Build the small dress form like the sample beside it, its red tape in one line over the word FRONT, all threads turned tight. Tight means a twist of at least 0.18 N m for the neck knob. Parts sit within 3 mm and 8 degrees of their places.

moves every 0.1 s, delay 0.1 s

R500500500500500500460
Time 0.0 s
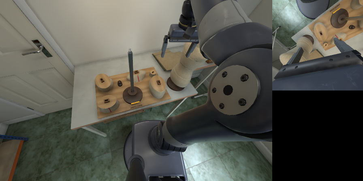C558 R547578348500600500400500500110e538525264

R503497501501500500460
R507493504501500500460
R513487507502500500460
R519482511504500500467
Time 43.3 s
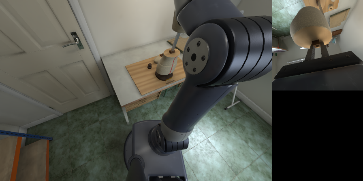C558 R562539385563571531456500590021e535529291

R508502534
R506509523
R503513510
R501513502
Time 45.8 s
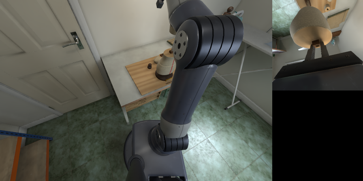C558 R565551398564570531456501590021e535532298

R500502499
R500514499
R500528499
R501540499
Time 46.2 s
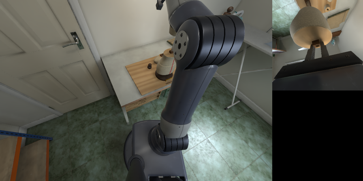C558 R565556398564571531456501590022e535531297

R501548500
R500552500
R500550500
R500536500
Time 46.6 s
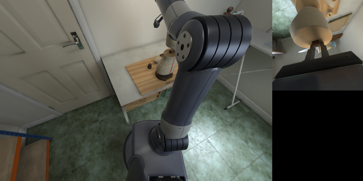C558 R565577398564571531456501590022e535531296

R500519500
R500510500
R500507500
R500504500
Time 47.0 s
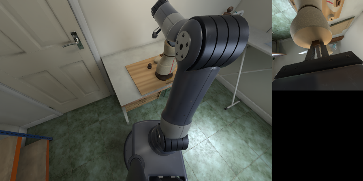C558 R565586398564571530456501590021e535531297

R500500500
hold
hold
R500498500500500500525
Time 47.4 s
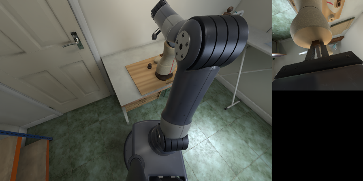C558 R565587398564571530456501590021e535531297

hold
R500497500
R500497499
R497495497
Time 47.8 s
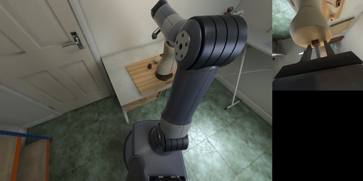C558 R564586398564571530456501590046e535531297

R492492495
R483488490
R472485487501500500500
R460488485501501499500
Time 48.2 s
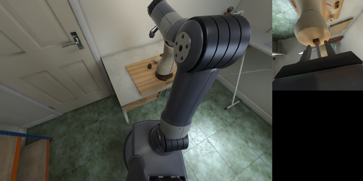C558 R557582395564571531456500590046e533530293

R452496488
R453505504501500498500
R460513521501500498500
R474523534501499497500
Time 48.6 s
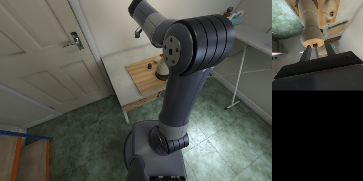C558 R537583397566568531457500590046e526532299

R488531539502498497500
R501538538502498497500
R508542536502498497500
R513542533502498498500
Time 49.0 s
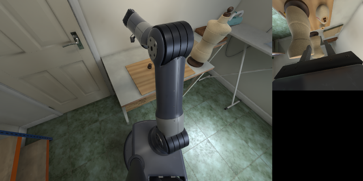C558 R535599413569564534455501589046e521542314

R516542531502497498500
R519542531502497498500
R521542530502498498500
R523542529502497498500
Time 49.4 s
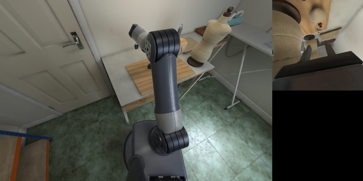C558 R542618427569561538452500588046e521553327

R523540526502497498500
R522534521501497498500
R519529516501498498500
R515521511
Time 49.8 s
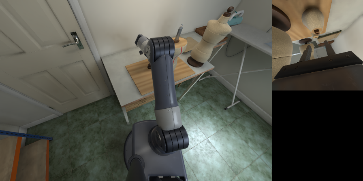C558 R551634437570558541449501586046e524563337

R512515508501499500500
R509509505
R506505502
R503502500
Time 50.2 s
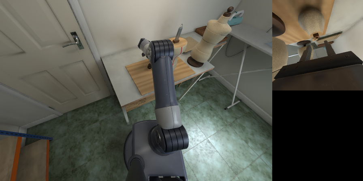C558 R555639440570558542448500585046e526567339

R501500500
hold
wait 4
R501498498
hold
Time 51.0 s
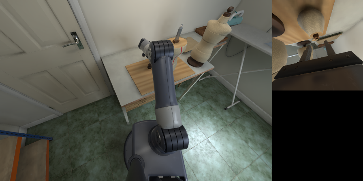C558 R555640440570558542448500585046e526567340

hold
hold
R508508503
R515515508
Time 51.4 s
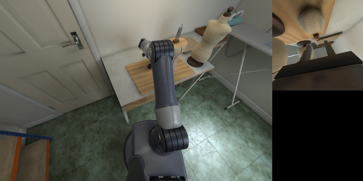C558 R556640440569558542448500585046e526567340

R519518510
R518516509500499500500
R513512506
R508508504
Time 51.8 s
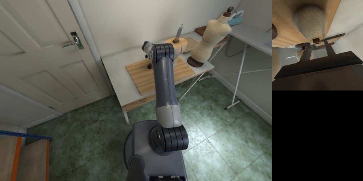C558 R563648444569558543447500585046e529574344

R504503502
R502501500
hold
R500499499
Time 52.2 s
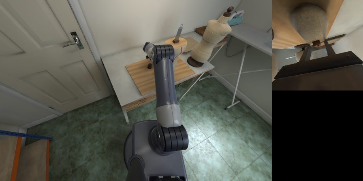C558 R565649445569558543447500585046e530575345

R500499499500500500460
R500499499500500500460
R500499499500500500460
R500499499501500500467
hold
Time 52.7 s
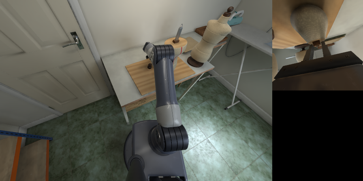C558 R564649445569558543447500585022e530575345

R501499499500500500500
R500498499
R500492500
R498484501500501500500
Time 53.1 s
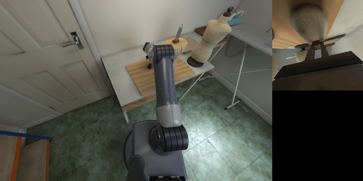C558 R564649445569558543447500585021e530575344

R492473502500502500500
R486464503500503500500
R482455503501504500500
R482451502501505500500
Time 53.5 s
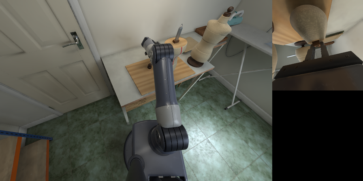C558 R560636446571558540450500587021e527573343

R488447497
R496445492
R501444488500500500500
R503444486
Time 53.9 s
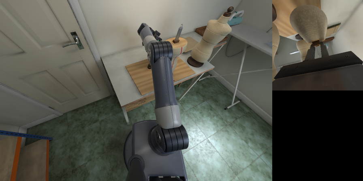C558 R556616445572558538454500589021e526568340

R504445486
R504445485500501500500
R504446484
R505446482
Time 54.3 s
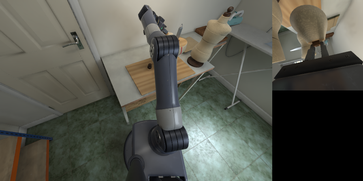C558 R557589439572558537454500589021e527557332

R508448478
R510452475500501500500
R511460474
R511472475
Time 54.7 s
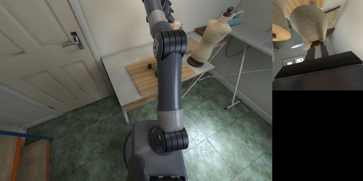C558 R560568430572558537455500589021e529548324

R510481478
R508487483500501500500
R505492489
R503495493
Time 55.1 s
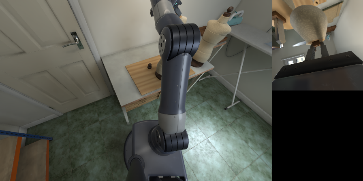C558 R564560422573558536456500590021e531543318

R502497495
R501498497
hold
hold
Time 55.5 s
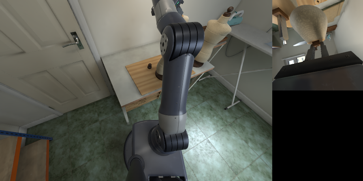C558 R564559420573558536456500590021e531542316

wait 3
R499491497
R498481494
R497470489500499499500
R497465484
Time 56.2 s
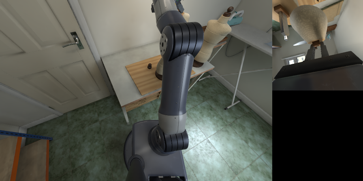C558 R563552418573558536455500589021e531542316

R500470475
R504479467
R506489461501501500500
R505500461500502500500
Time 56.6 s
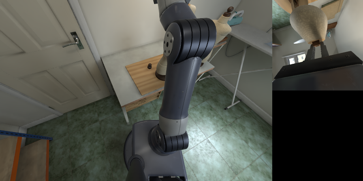C558 R564543405573557537455500589021e532534303

R504509473
R502514486500501500500
R501515494
R501511498
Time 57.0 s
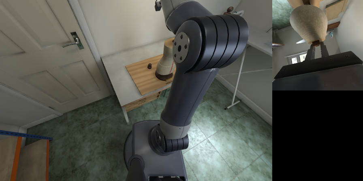C558 R565548398574557536457500590021e533530294

R501506499
R501502499
hold
hold
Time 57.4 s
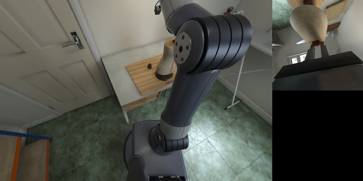C558 R565550398574557535457500590021e533530294

hold
R500501500
R500503500
R501504500500500501500
R501504499
R501504499
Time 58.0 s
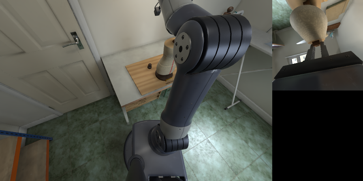C558 R565551398573558535457500590021e534530294

R500504499
R501504499
R501504499
R501504499
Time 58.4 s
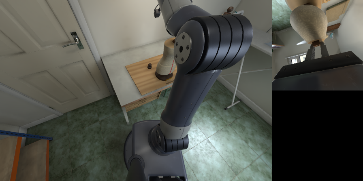C558 R565554398573558535457500590021e534530294

R500504499
R500504499
R501503499
R501502499
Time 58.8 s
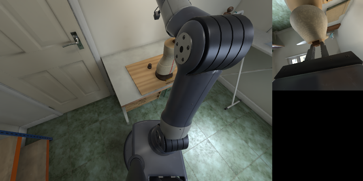C558 R565556398573558535457500590021e534530293

hold
hold
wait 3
R502499500500500499500
hold
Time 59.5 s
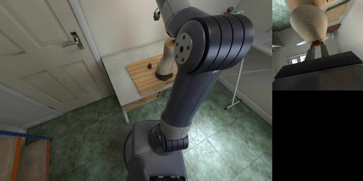C558 R565556398573558535457500590021e534530294

hold
R501508499
R500517499
R500522500
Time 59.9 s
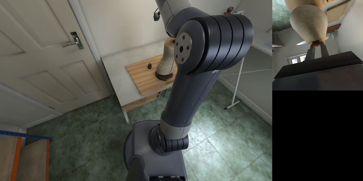C558 R565559398574558535457500590021e534530293

R500522500
R500517500
R500510501
R500505501
